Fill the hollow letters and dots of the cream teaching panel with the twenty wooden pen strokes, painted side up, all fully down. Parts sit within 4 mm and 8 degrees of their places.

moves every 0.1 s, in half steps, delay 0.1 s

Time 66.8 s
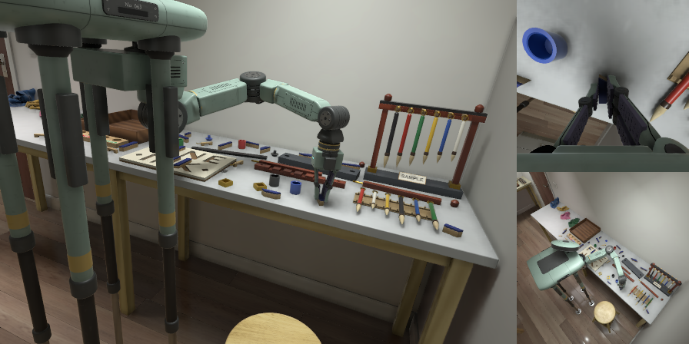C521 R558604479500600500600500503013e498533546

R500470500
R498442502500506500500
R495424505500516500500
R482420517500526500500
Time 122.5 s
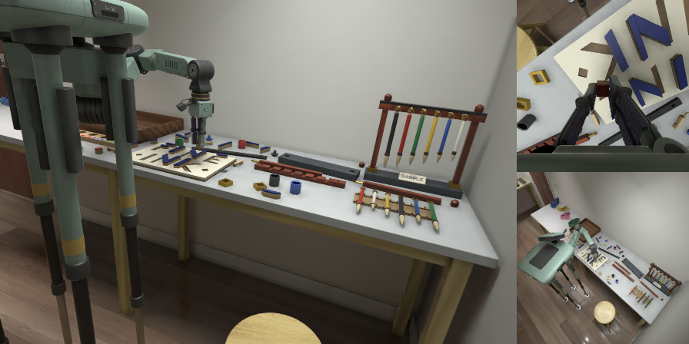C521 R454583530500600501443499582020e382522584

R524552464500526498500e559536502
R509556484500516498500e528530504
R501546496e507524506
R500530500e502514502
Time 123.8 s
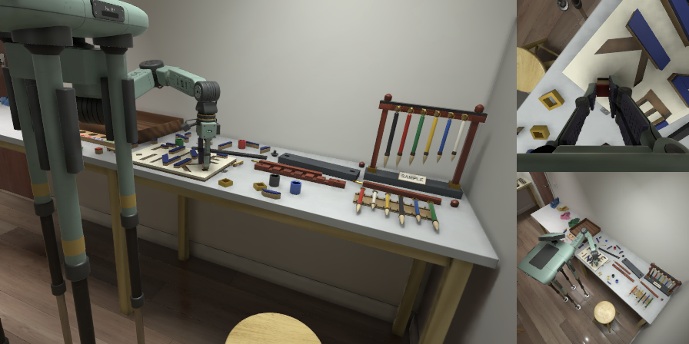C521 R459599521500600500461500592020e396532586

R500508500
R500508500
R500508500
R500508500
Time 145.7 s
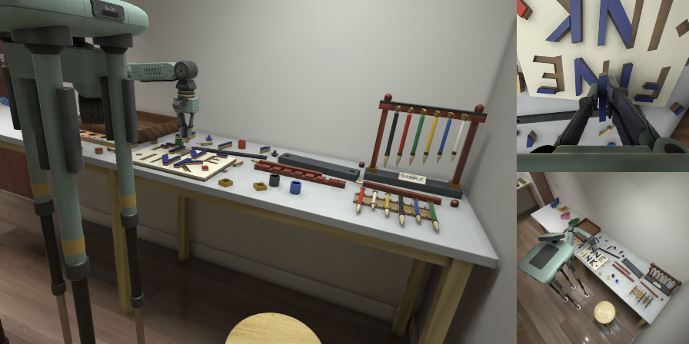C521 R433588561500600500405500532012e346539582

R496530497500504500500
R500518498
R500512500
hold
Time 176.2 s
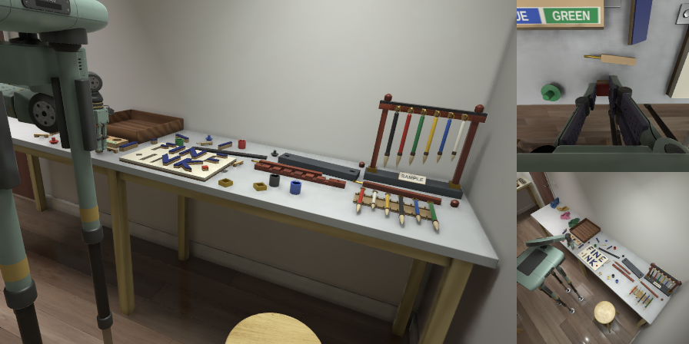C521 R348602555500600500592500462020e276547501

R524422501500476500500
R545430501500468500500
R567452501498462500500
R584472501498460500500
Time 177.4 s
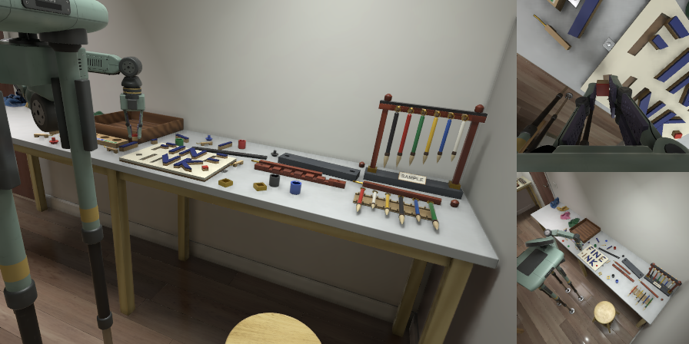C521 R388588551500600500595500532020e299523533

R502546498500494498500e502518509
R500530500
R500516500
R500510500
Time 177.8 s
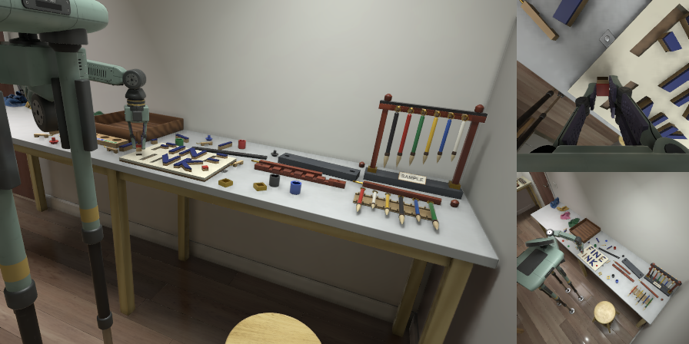C521 R390597550500600500592500538020e301526537

hold
hold
hold
R498506500
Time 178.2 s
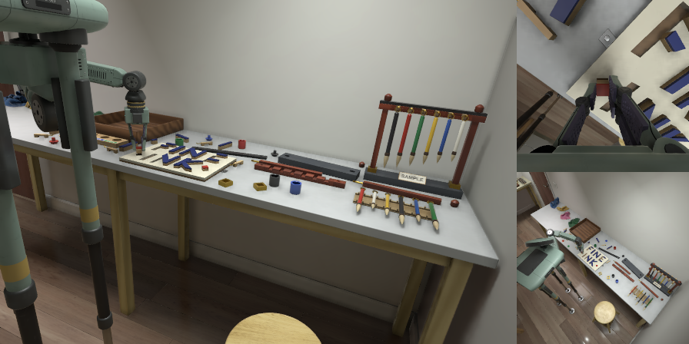C521 R390598550500600501592499538020e301527537

R498510500
R500510498
R500508500
R500506500
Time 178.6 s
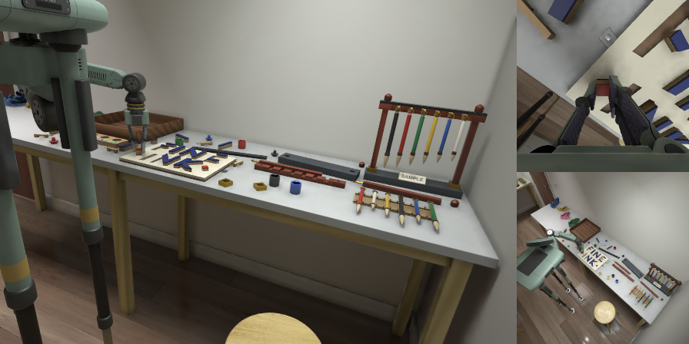C521 R390600550500600500592499538020e301528537

R500506500
R500510500
R500512500
R500508500
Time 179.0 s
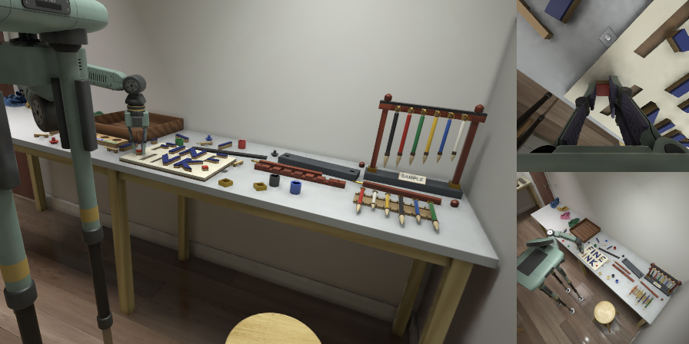C521 R390602550500600500592499538020e301528537

R500504500
hold
hold
R500502500500500502510
R500502500500500502506
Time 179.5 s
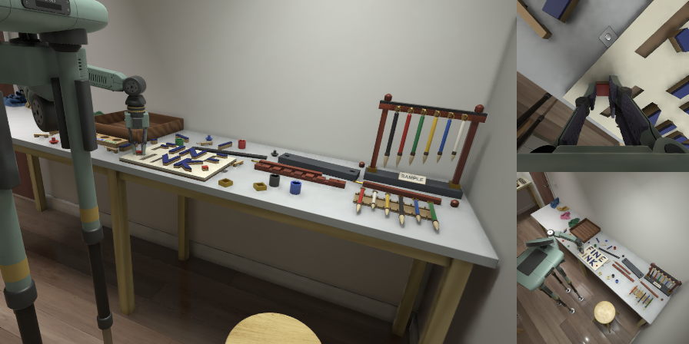C521 R390603550500600500592500538020e301529538

hold
hold
R498492500
R500480500
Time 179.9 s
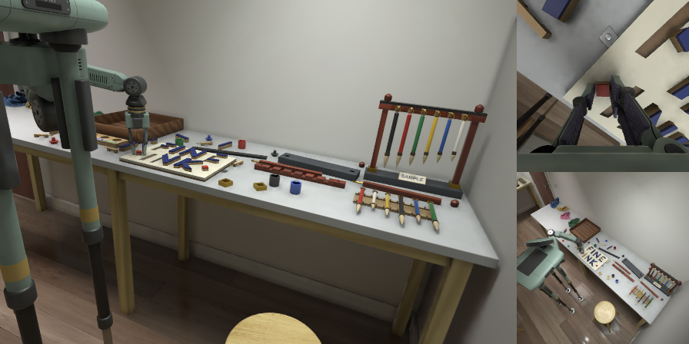C521 R390603550500600500592500538026e301528538

R495458503500502500500
R488434508500504500500
R465430520500508500508
R435444538498510500500
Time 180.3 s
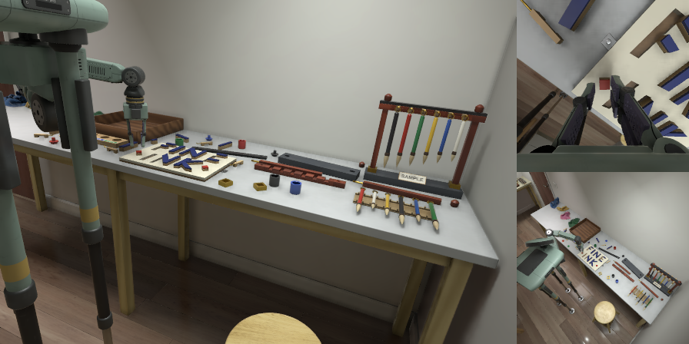C521 R388592551500600501593500536026e300525535

R414468550498512500500e444526444
R403486558500512500500
R405498558500512500500
R402502560500512502500
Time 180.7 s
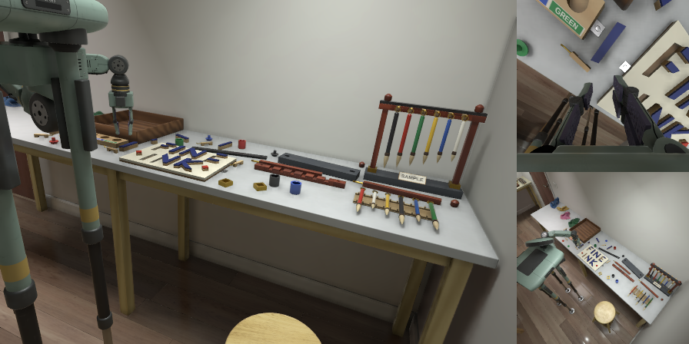C521 R370586562500600500596500528034e290528524

R403502558500512502500
R400502559502512502500
R400500559502512500500
R403500558502512500500
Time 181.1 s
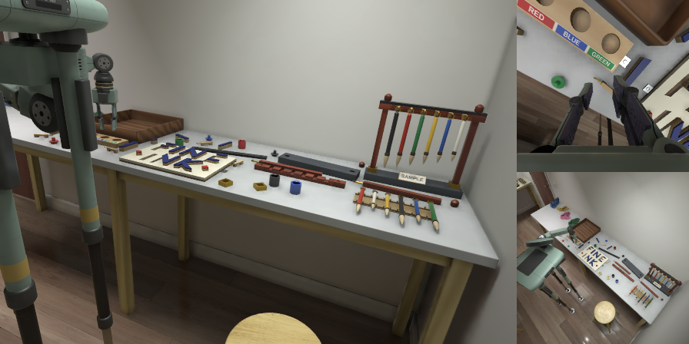C521 R349586574500600500598500519034e283534514

R403502558500512502500
R403502558500512502500
R405500558502512502500
R403500558502512500500
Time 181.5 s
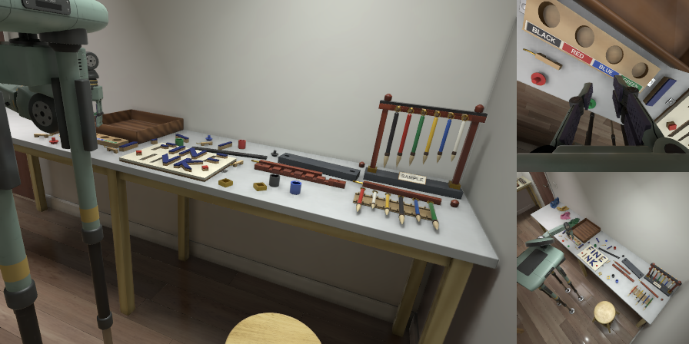C521 R328586586501600499599499511034e280537510

R403500558502514500500e502514511
R402500560502514502500e505510515
R404500560502512502500e510504522
R404500560502512502500e513504527
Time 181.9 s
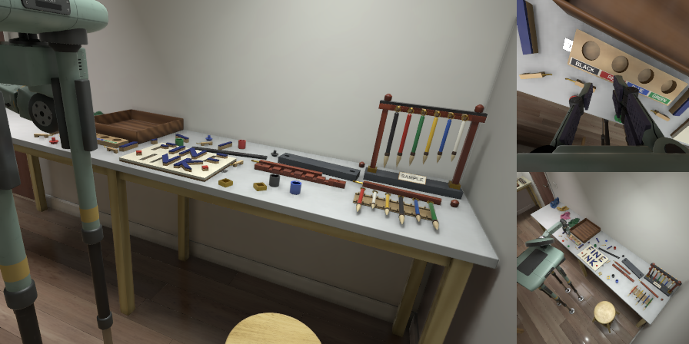C521 R308586598501600499600499501034e281539512

R405500558502512502500
R402500560502512502500
R404502560502512502500
R409504557502512502500
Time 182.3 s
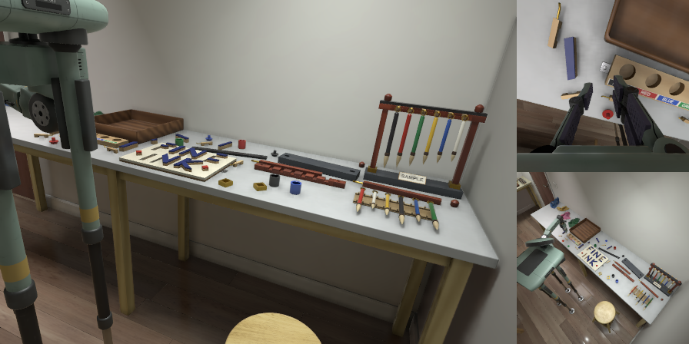C521 R287586610501600499600499493034e284540520

R423516550502510502500
R450532535502508502500
R476540520
R492534509
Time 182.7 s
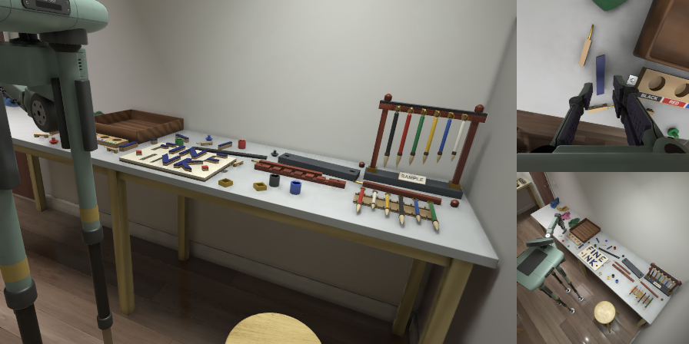C521 R272591618501600499599499486034e291541531

R499520504
R500510502
R500506502502500500500
hold
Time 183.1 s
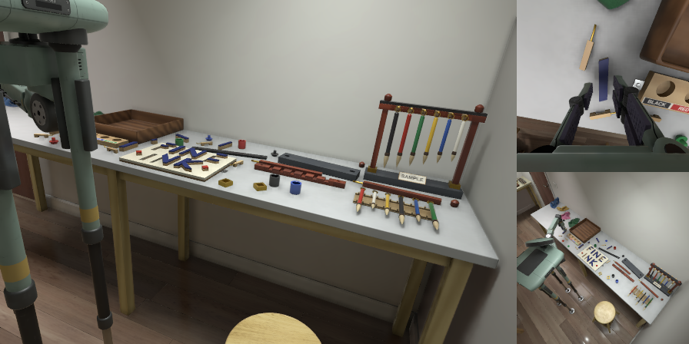C521 R272595619500600500599500486034e291544531

R502502500
hold
hold
hold
R502510500
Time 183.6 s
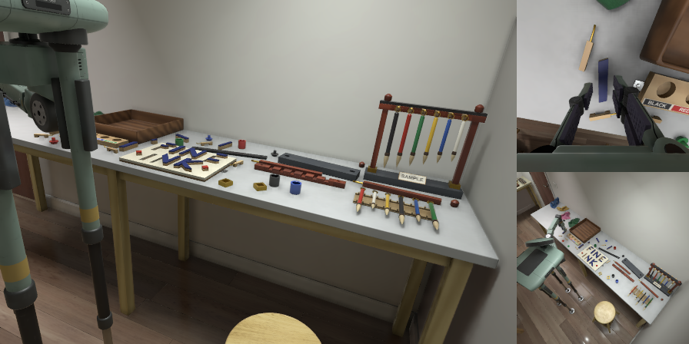C521 R272596619500600500599500486034e291544531

R502522500
R502532500
R502534500
R500530500
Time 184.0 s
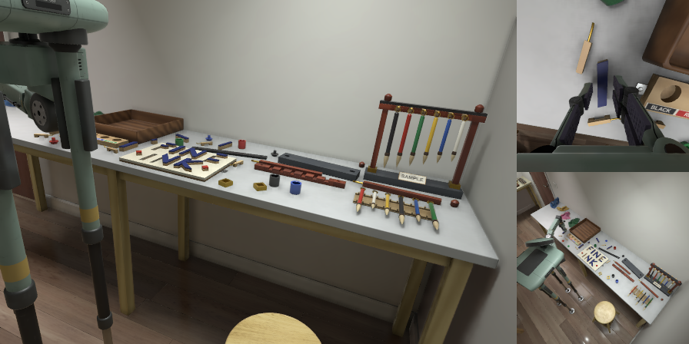C521 R273600619500600500599500486034e291546530

R500524500
hold
hold
hold
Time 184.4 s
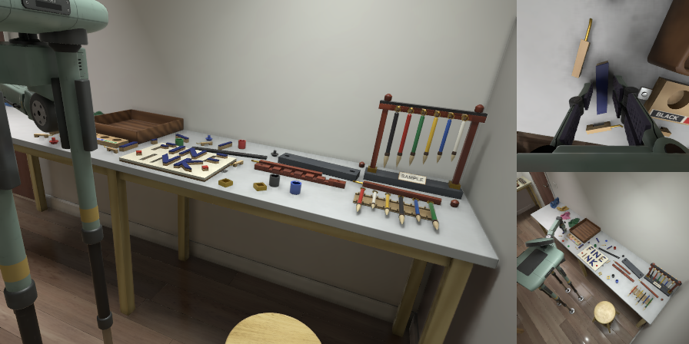C521 R273605619500600500599500486034e290548530

R500500500500502500466
hold
R500500500500500500500
hold
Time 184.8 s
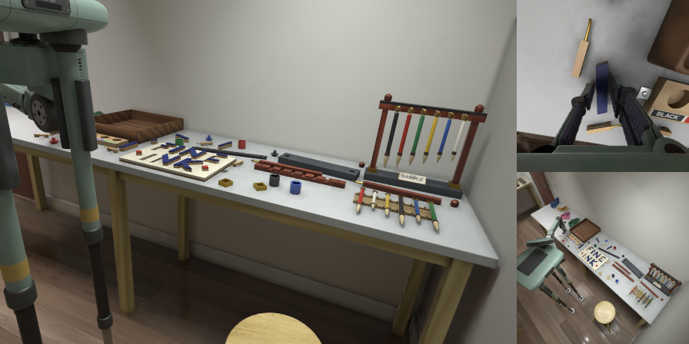C521 R273604619500600500599500485025e290548530

hold
hold
hold
hold
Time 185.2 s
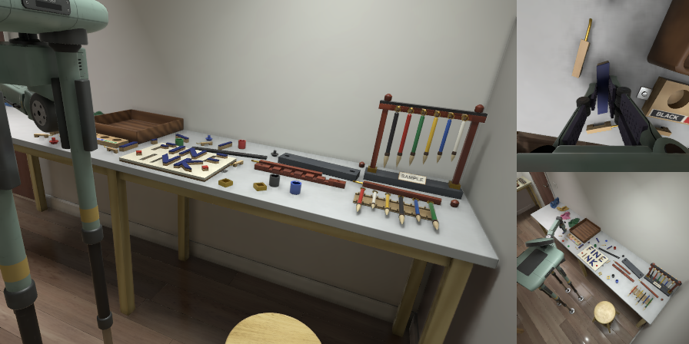C521 R273604619500600500599500485017e290548530

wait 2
R500488500
R500472500
R502444500
R507422497500502500500
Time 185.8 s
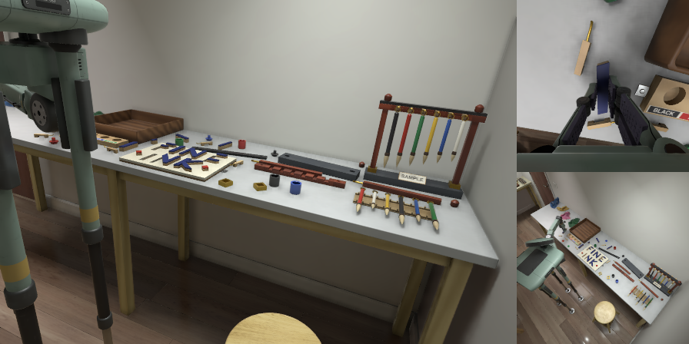C521 R273600619500600500599500485017e290547530

R528416483500504500500
R553424470500504500500
R576452456498504500500
R590478447498504500500
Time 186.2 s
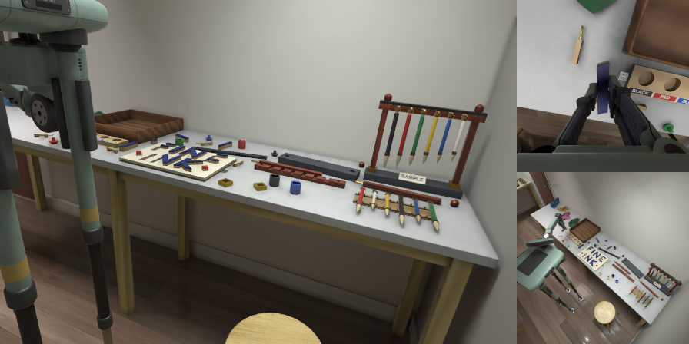C521 R280584615499600501599501483017e289539527

R597496444498506498500
R599500443498506498500
R599502443498504498500e482506468
R599502443498504498500e486510477
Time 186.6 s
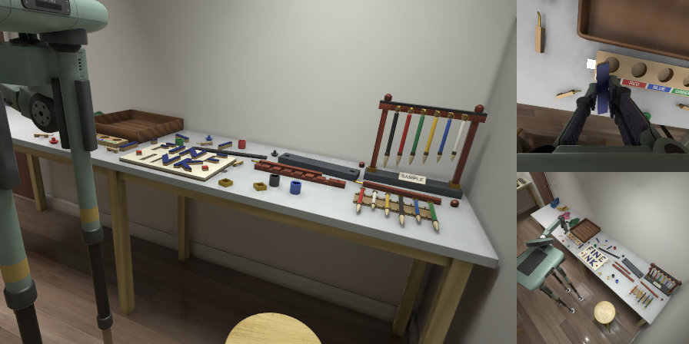C521 R300583603499600501598501479017e283537517

R597502444498504498500e491506484
R599502443498504498500
R599500445498504498500
R599500445498506498500
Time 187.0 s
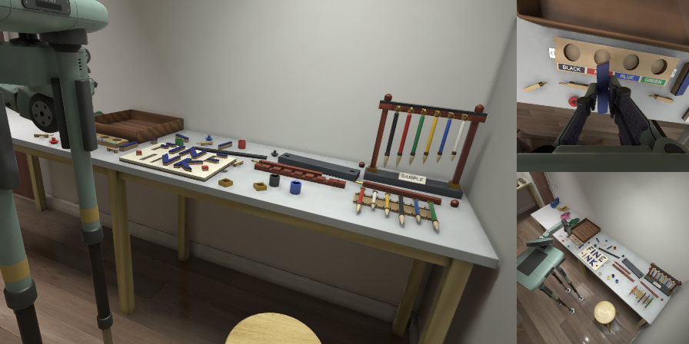C521 R321583591499600501597501476017e281538512

R597502444
R599502443498504498500
R599500445498506498500
R601500445498506500500
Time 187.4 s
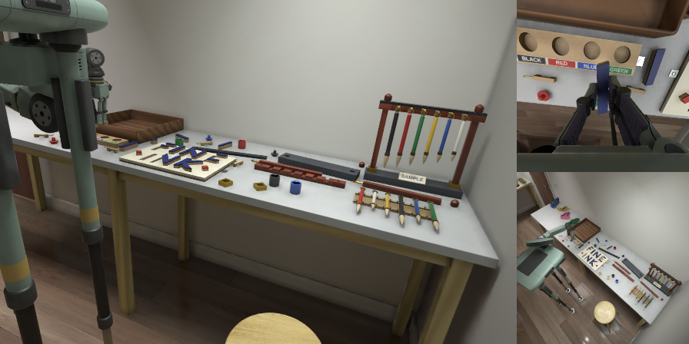C521 R341583580500600500596500473017e282536513

R601500445498504500500
R599500445500504498500
R599500445500506498500
R597500444
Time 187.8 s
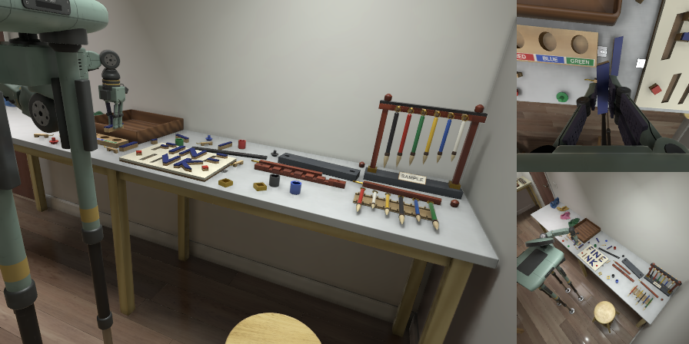C521 R362583568499600501595501469017e286532519

R597502444498504498500
R599502445498506498500e549484559
R599500445498506498500e559484563
R599504445
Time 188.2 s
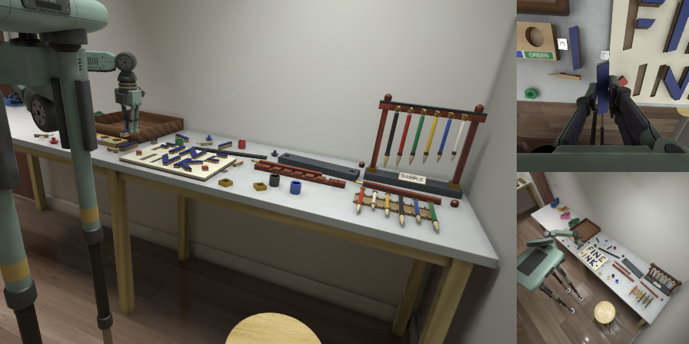C521 R382583557500600500594500466017e294528530

R590522449500504500500
R576540456498506500500
R548556473498504498500
R521560488
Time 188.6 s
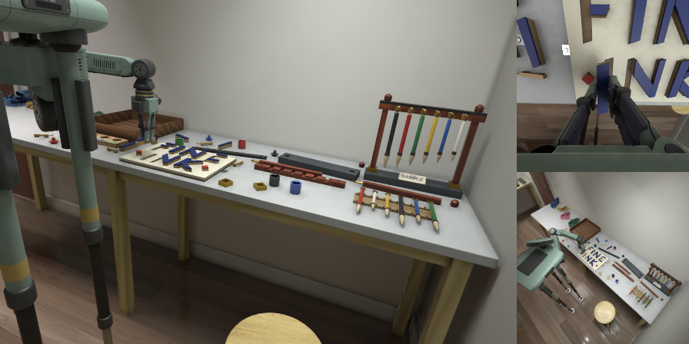C521 R400588547499600500593501462017e309524543

R503548496
R500530500
R500516502
R500510502
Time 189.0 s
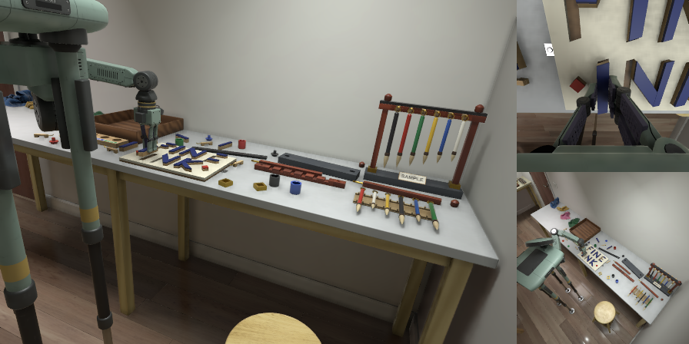C521 R401597546500600500593500463017e311527546

R500506500
hold
hold
hold
R500504500
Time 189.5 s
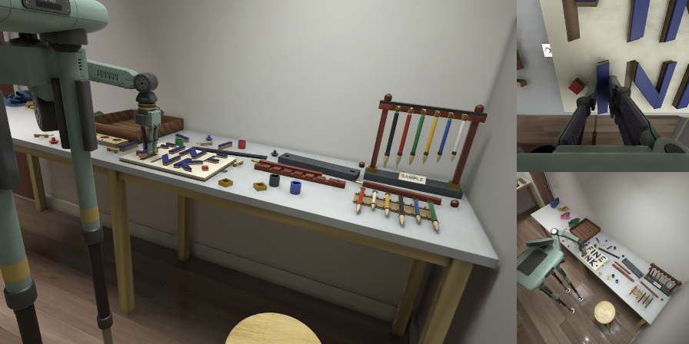C521 R401599546500600500593500462017e311528546

R500508498
R500510498
R500508500
R500506500
